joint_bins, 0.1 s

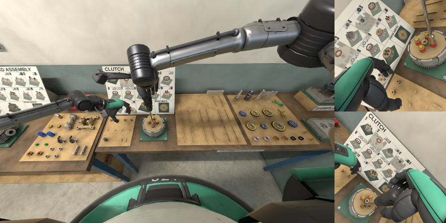R joints 106 18 -102 113 63 -79 94, 405 62 274, -1 -2 -100, 99 11 -1, 46, tips 15 16 124, 21 77 126, 4 77 125, -12 78 122, -28 80 110. L joints 63 70 -86 111 68 -37 10, 446 216 113, -2 0 -100, -80 60 1, 60, tips 15 -9 124, 23 -84 126, 6 -84 125, -10 -41 66, -21 -39 59. Torso joints 411. Base. Head -3 51. Camera 80 -3 595, 62 -3 -78, -5 -100 0

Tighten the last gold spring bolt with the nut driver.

128 138 126 127 139 156 80 121 128 128 128 128 128 128 128 128 128 128 128 128 128 128 128 128 128 128 128 129 128 127 160 128 128 128 128 128 128 128 128 128 128 128 128 128 128 128 128 128 128 128 128 128
